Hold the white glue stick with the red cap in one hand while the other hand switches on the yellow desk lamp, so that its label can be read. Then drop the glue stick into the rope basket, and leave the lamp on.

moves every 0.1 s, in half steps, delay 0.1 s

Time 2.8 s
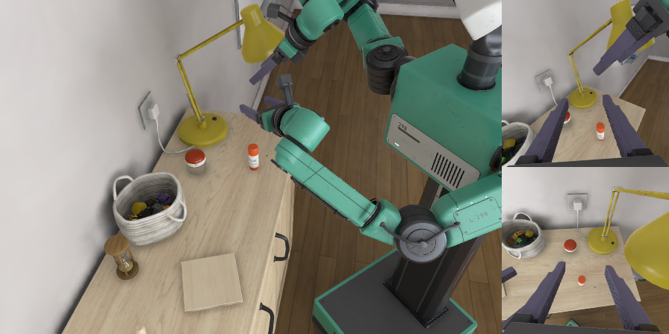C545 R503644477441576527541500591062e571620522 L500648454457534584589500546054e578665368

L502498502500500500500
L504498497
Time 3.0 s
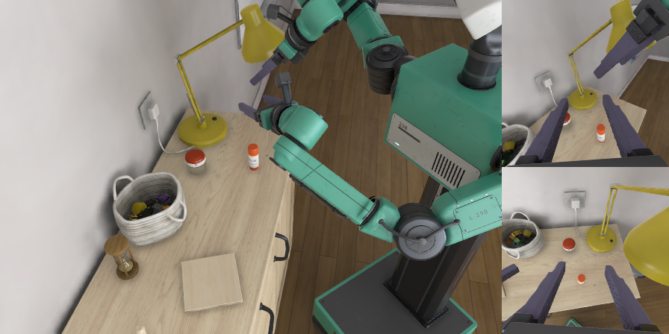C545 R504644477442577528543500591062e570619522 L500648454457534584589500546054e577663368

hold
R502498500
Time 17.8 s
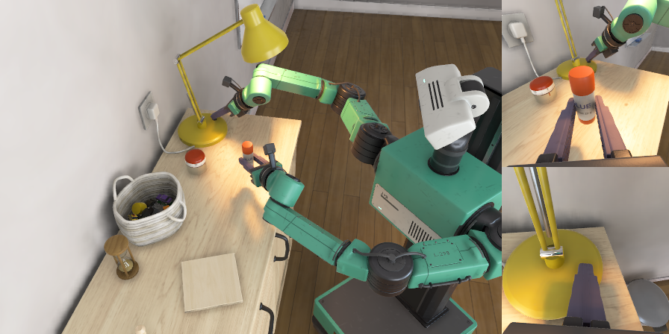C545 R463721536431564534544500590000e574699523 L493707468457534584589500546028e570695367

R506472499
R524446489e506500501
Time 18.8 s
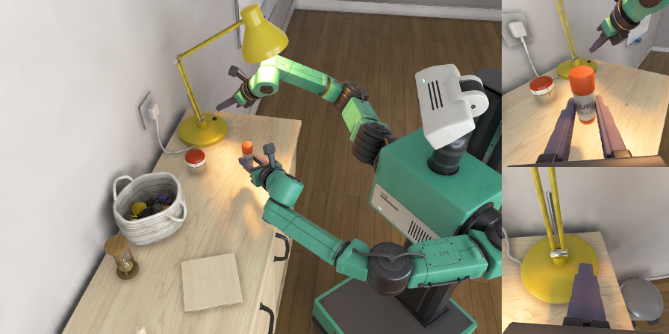C545 R469710533431564534544500590000e576699523 L493707468457534584589500546028e570695367

R504496499
hold
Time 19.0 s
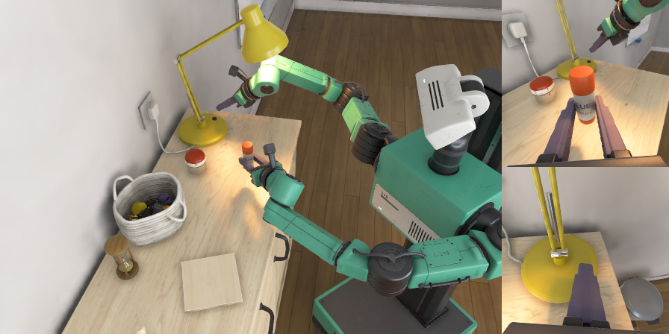C545 R469710533431564534544500590000e576698523 L493707468457534584589500546028e570695367

hold
hold
R523494483
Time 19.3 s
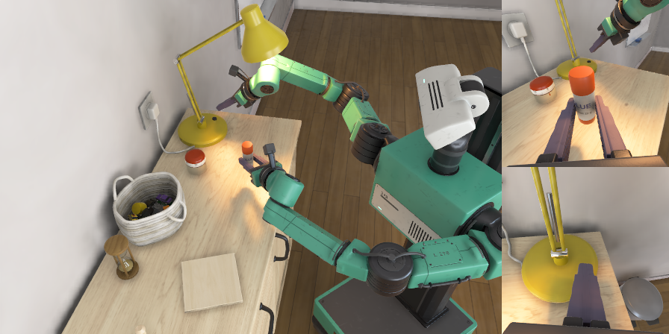C545 R469710533431564534544500590000e576698523 L493707468457534584589500546028e570695367

R547488467500500500540
R565480447500498500540
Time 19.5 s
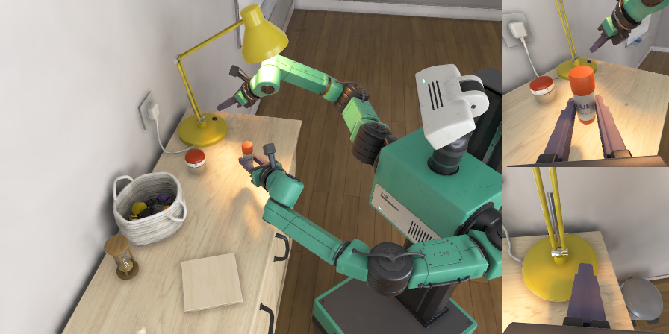C545 R470710532431564534544500590000e578699523 L493707468457534584589500546028e570695367

R574474431500496500540e534512496
R577470420500488498513e531516494
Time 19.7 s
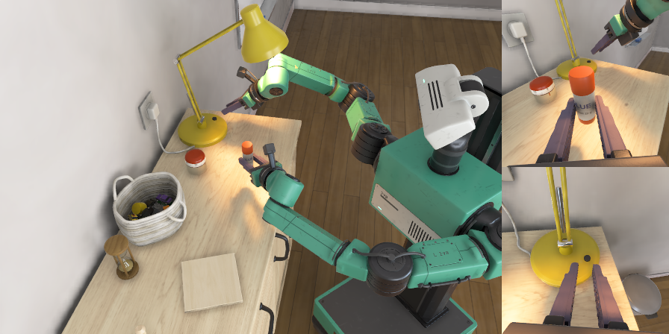C545 R477708527431564534544500590037e582699523 L493707468457534584589500546028e570695367

R574468417499482496500e526512495
R569466414497478494500e516506497
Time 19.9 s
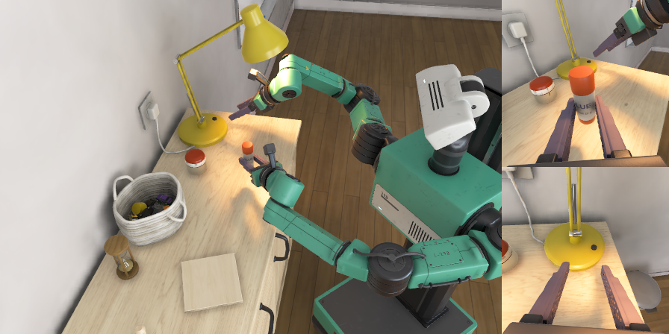C545 R485705518430564531540499592050e586701523 L493707468457534584589500546028e570695367

R564464408497476494500e502504500
R559462405499476496500e488498502
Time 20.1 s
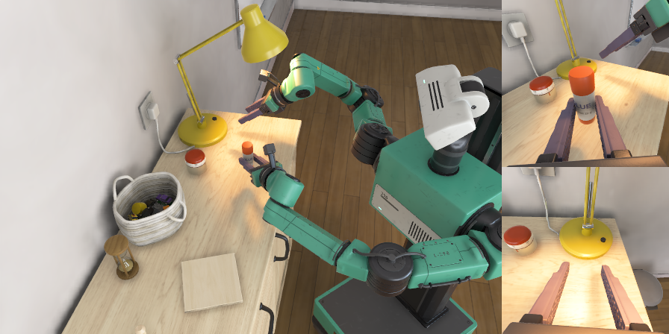C545 R492701509428565526533499594050e588702522 L493707468457534584589500546028e570695367

R555460404499476496500e471490506
R548460401499476496500e457476508
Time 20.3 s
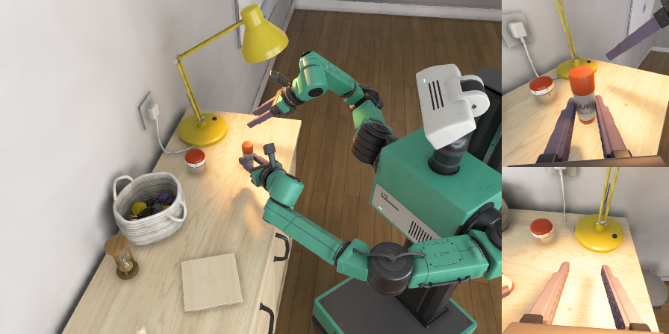C545 R498698499427566519525499597050e587702522 L493707468457534584589500546028e570695367

R540458397499476496500e451452509
R525458394497476494500e449426508
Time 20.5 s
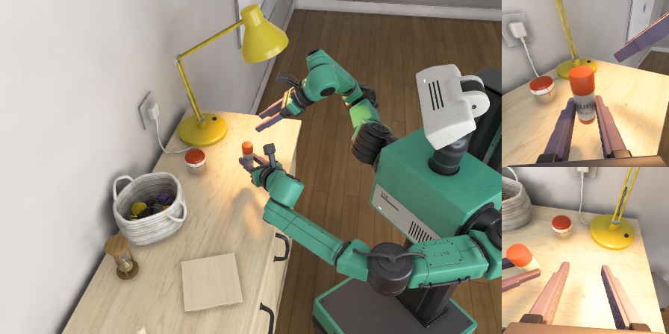C545 R504693489427567513516499599050e583700523 L493707468457534584589500546028e570695367

R509462395497476494500e443422499
R486474417497480496500e438446493
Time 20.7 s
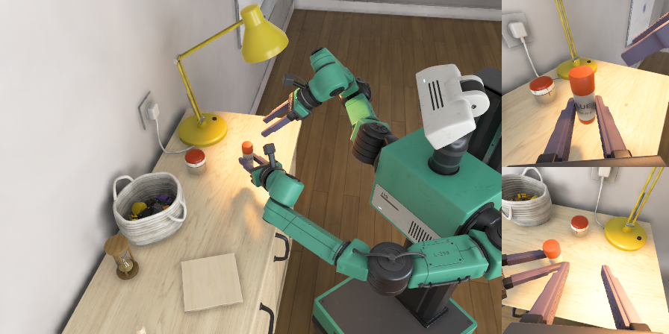C545 R506689478427568507508499600050e577692524 L493707468457534584589500546028e570695367

R472486446498484498500e445476490
R479492473e470490493
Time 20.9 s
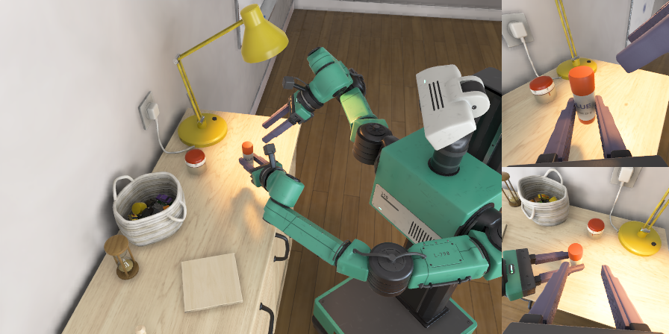C545 R505686469428569501501499600050e570685523 L493707468457534584589500546028e570695367

hold
R504496497
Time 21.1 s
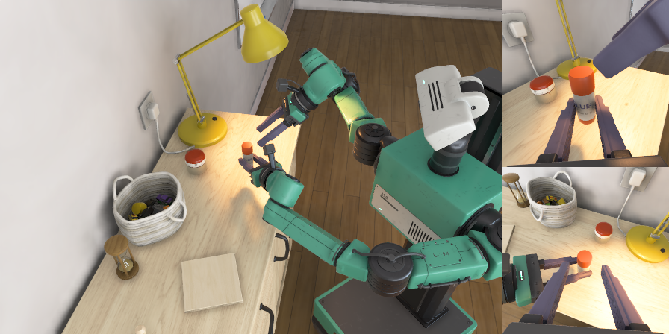C545 R502686466429570498497500600050e566684522 L493707468457534584589500546028e570695367

hold
hold
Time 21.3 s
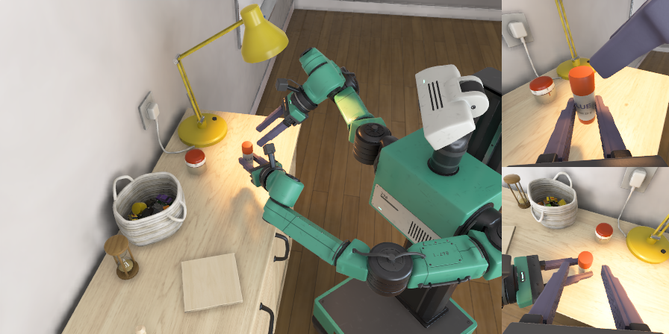C545 R502686466428570498497500600050e566684522 L493707468457534584589500546028e570695367

hold
R500498500
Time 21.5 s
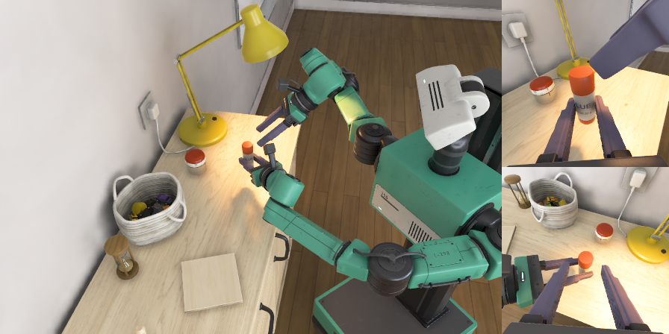C545 R502686466428569498497500600050e567684522 L493707468457534584589500546028e570695367

hold
hold
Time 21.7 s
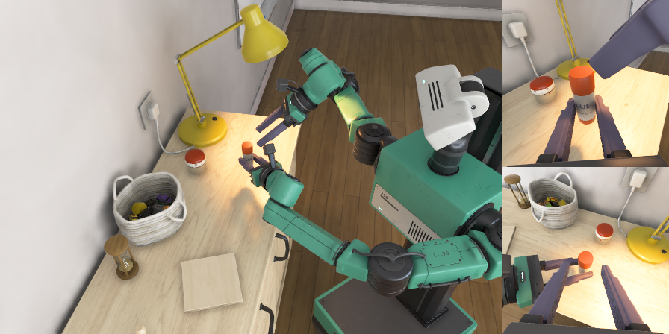C545 R502686466428569498497500600050e567684522 L493707468457534584589500546028e570695367

hold
R486516499
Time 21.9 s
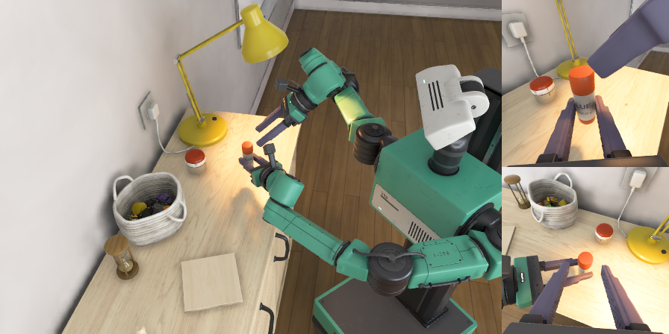C545 R502686466428569498497500600050e567684522 L493707468457534584589500546028e570695367

R471532499
R467534498
